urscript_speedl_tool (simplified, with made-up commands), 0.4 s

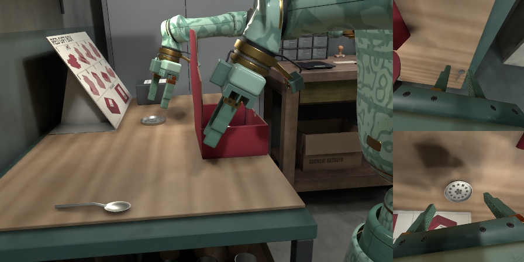R -126 228 986, -32 94 -14, 42 1 -91, 108. L 18 180 517, -48 88 1, -2 0 -100, 35. Base. Camera 1163, -1 32 95, 100 4 0

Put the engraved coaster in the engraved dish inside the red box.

right: speedl(in_tool([0.001, 0.003, 0.107, 0.00, 0.00, 0.00]), a=5)
right: rq_move(4)
left: speedl(in_tool([0.000, 0.000, 0.000, 0.00, 0.00, 0.00]), a=5)
left: rq_move(173)
set_base([0.000, 0.000, 0.000])
